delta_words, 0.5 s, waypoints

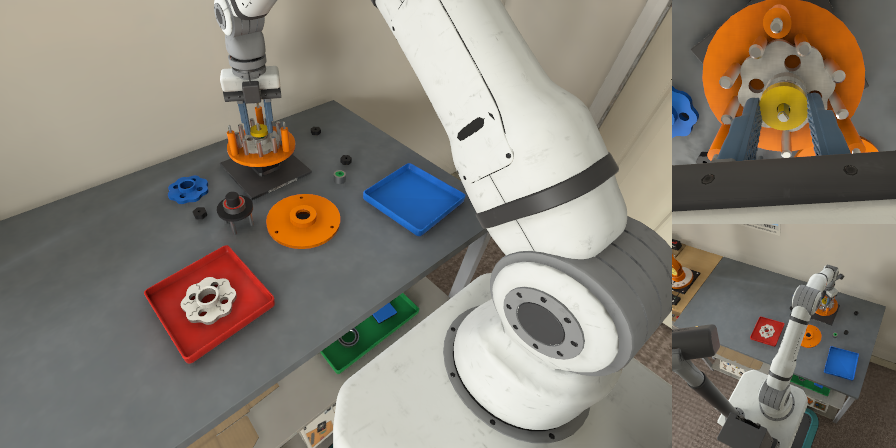R -165 425 705, 0 100 0, 99 0 16, 36. Base. Camera 541, 0 72 70, 100 0 0

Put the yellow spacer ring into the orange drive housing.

R down 12 close 9 B500500500
